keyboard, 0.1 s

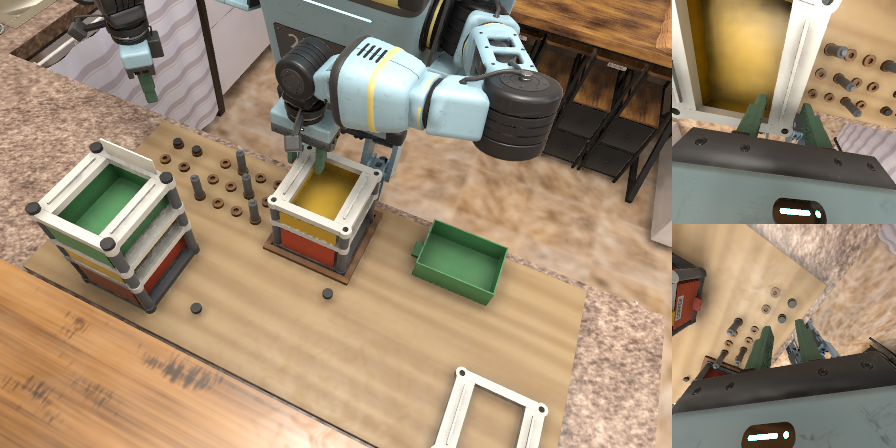R -332 648 737, 0 100 0, -34 0 94, 31. L -23 680 594, 0 100 -1, -91 0 42, 46. Base. Camera 845, 4 83 56, 100 -5 0

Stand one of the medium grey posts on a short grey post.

L> r5
